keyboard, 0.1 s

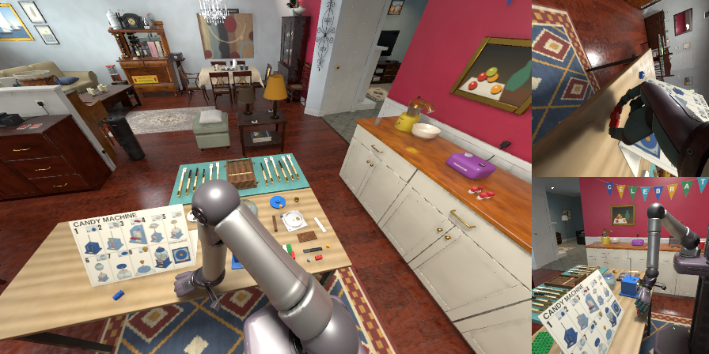R -315 821 257, -23 87 44, -88 0 -47, 25, tips 15 18 124, 18 72 126, 7 43 64, -10 41 57, -21 40 52. Base. Camera 853, 0 66 75, 100 0 0

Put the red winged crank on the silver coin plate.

> r2 k2 e5 l1 x15
